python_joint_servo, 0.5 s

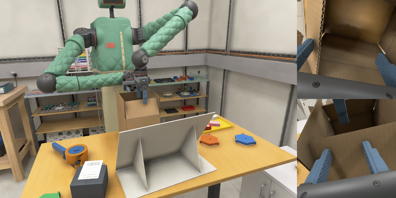R joints 60 29 -97 129 -17 -101 93, 631 23 258, 95 0 -31, 0 -100 0, 56. L joints 108 20 -127 97 104 -58 -23, 787 21 270, 1 0 -100, -100 0 -1, 110. Torso joints 829. Base. Camera 1733 -239 570, -91 29 -30, 31 95 -3
right.servo_j([1.043, 0.505, -1.700, 2.246, -0.292, -1.762, 1.632])
right.gripper.move(0.056)
left.servo_j([1.883, 0.355, -2.217, 1.691, 1.822, -1.019, -0.398])
left.gripper.move(0.110)
torso.move(0.829)
base.move(0.000, 0.000, 0.000)

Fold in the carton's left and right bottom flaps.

right.servo_j([1.040, 0.509, -1.710, 2.148, -0.295, -1.665, 1.669])
left.servo_j([1.846, 0.385, -2.177, 1.733, 1.763, -1.046, -0.352])
